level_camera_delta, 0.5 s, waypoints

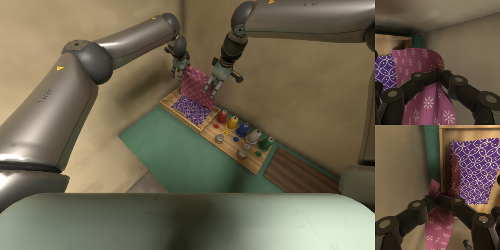R 151 416 534, -3 95 31, -62 23 -75, 0, tips 0 -10 144, 23 77 145, 0 5 145, -23 77 145. L -22 422 688, 8 80 60, 59 -52 62, 0, tips 0 11 143, 23 -78 145, 0 -4 144, -23 -78 145. Base. Head 0 56. Camera 1459, 0 83 56, 100 0 0

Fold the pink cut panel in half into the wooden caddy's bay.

R503483503503501498501t500511495i500500500m500482491r500501500 L501488502499492492500t500489495i500500500m500517491r500500500 B500500500
